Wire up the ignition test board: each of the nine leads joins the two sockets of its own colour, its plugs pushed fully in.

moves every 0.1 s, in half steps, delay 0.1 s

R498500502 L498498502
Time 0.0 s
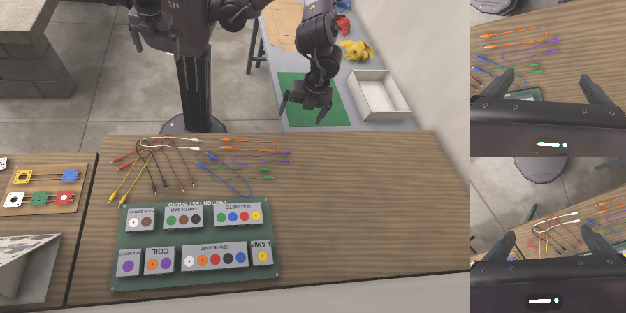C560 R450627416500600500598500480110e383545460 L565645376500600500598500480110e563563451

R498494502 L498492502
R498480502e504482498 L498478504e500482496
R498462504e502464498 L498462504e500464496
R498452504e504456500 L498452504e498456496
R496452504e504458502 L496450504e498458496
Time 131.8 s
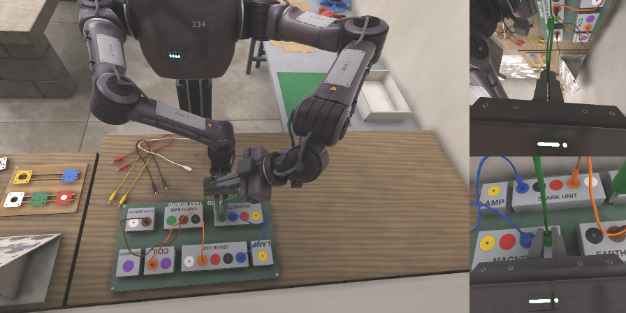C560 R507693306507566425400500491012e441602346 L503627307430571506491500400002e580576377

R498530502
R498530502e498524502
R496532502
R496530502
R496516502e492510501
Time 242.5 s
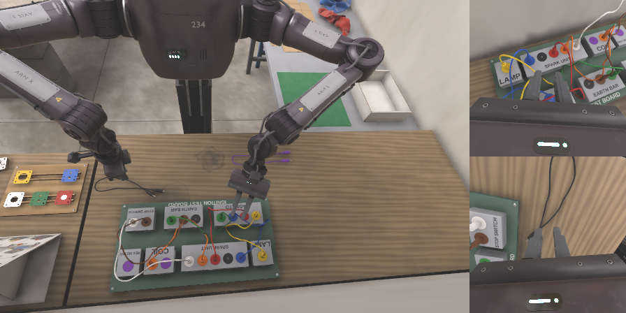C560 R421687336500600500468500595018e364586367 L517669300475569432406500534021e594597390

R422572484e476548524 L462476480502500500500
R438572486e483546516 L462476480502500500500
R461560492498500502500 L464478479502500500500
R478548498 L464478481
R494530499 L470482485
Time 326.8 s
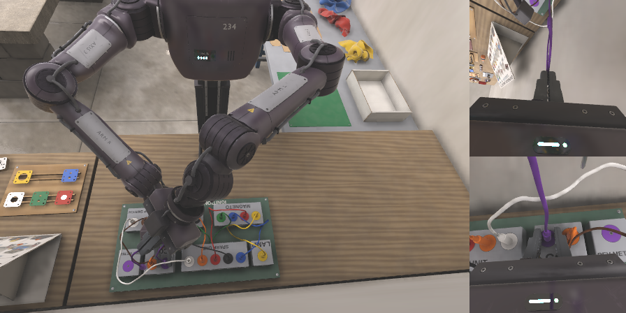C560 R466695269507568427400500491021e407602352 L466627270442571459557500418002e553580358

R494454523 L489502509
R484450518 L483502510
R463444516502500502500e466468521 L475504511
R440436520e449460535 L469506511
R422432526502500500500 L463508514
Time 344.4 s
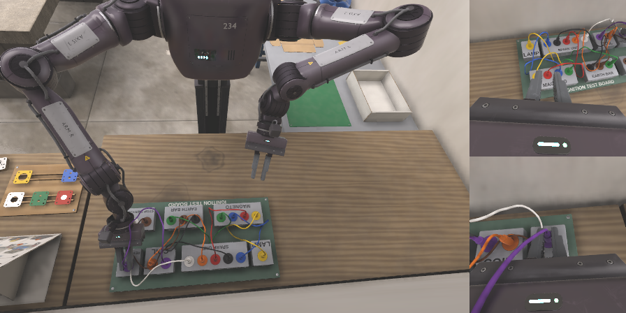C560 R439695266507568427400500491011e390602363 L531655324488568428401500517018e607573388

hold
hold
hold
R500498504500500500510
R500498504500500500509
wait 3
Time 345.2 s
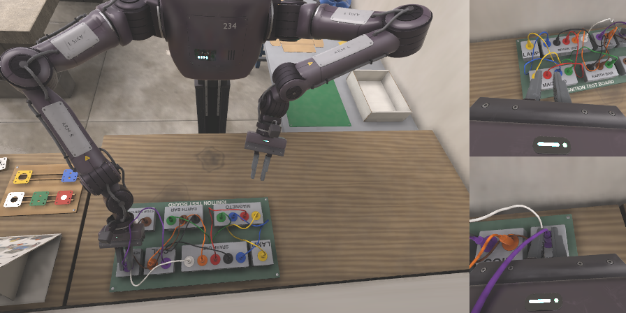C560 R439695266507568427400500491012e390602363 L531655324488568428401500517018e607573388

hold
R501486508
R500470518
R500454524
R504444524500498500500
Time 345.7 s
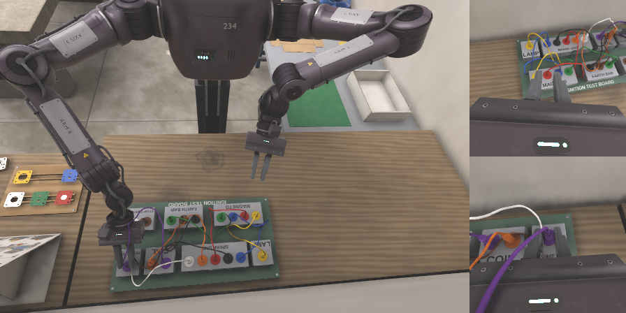C560 R439692268507568427400500491020e389600364 L531655324488568428401500517018e607573388

R511436533500494500500e478472520
R520428556500490500500e467470535
R528426576500486502500e463472548
R533430587500484502500
R533442593502484500500
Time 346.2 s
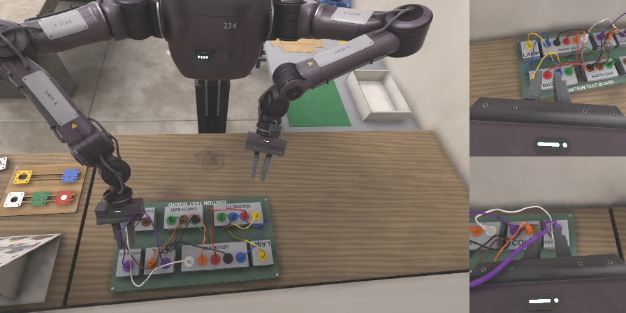C560 R443674281512568427401500484020e379593374 L531655324487568428401500517018e607572388

R536448595502482500500
R536452595500482500500
R536454597500486500500
R533462589500490500500
R527470574500492500500
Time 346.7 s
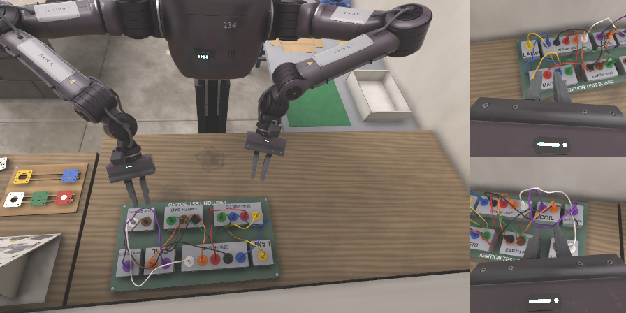C560 R452660307523568430405500469020e370593390 L531655324488568428401500517018e607573387

R519482548
hold
R502500504
hold
hold
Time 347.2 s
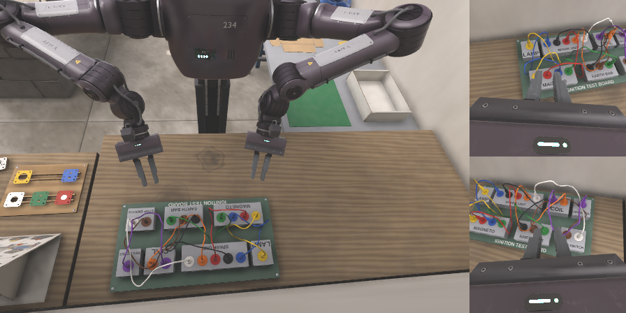C560 R456656317525568431406500466020e369593394 L531655324488568428401500517018e607573387

hold
hold
R500498504
hold
hold
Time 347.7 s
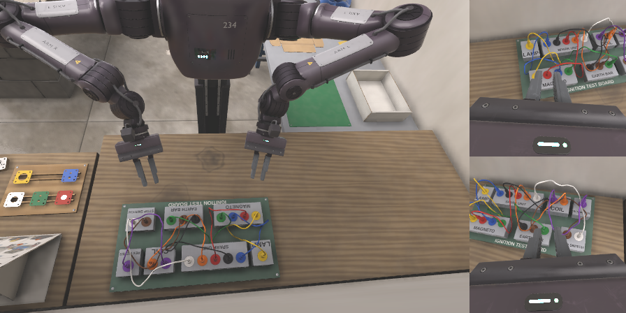C560 R456656317525568431406500466020e369593394 L531655325488568428401500517018e607573387

hold
hold
hold
hold
hold
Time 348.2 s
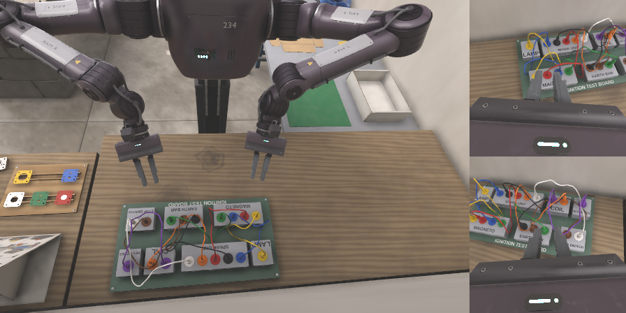C560 R455656317525568431406500466020e369593394 L531655324488568428401500517018e607573387

hold
hold
hold
hold
hold
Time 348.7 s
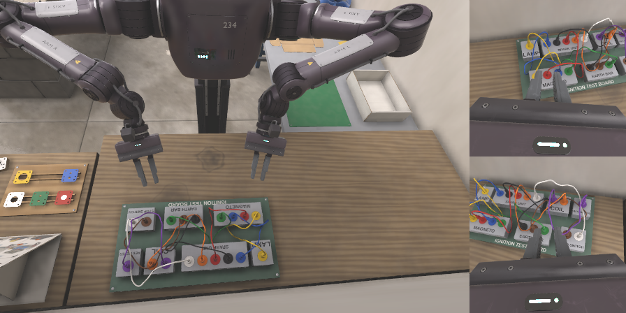C560 R455656317525568431406500466020e369593394 L531655324488568428401500517018e607573387

hold
hold
hold
hold
hold
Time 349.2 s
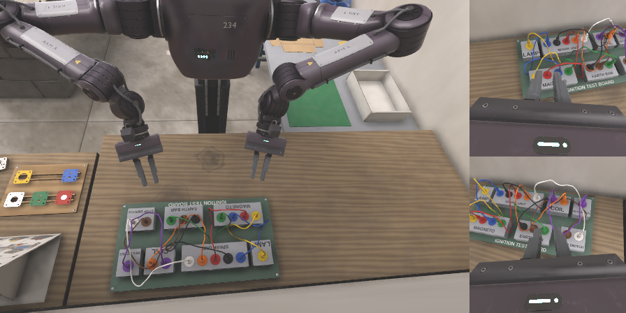C560 R456656317525568431406500466020e369593394 L531655324488568428401500517018e607573387

done
